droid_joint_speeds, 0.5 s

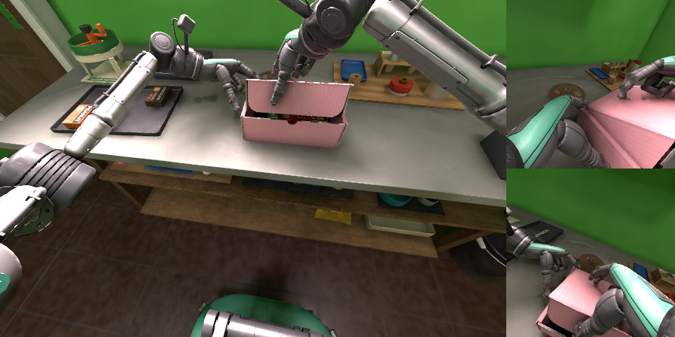R joints 86 25 -62 101 48 -81 71, 583 40 121, 3 34 -94, 100 2 4, 85, tips 15 -6 124, 24 94 126, 6 94 125, -10 40 66, -22 39 59. L joints 67 35 -38 70 100 -68 6, 633 115 55, -32 -70 -64, -91 42 0, 96, tips 15 12 123, 24 -107 124, 6 -106 125, -10 -40 66, -22 -39 60. Torso joints 169. Base. Head 10 41. Camera 176 15 362, 58 13 -80, 17 -98 -4

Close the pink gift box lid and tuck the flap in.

[-0.10, 0.12, -0.12, 0.27, -0.30, 0.11, 0.18, 0.29, 0.003, 0.005, 0.000, 0.000, -0.005, 0.000, 0.001, -0.005, 0.000, 0.000, 0.000, -0.003, 0.001, 0.000, -0.004, 0.00, 0.00, 0.00, 0.00, 0.00, 0.00, 0.00, 0.00, 0.000, 0.000, 0.000, 0.000, 0.000, 0.000, 0.000, 0.000, 0.000, 0.000, 0.000, 0.000, 0.000, 0.000, 0.000, 0.000, 0.000, 0.000, 0.000, 0.00, 0.00]
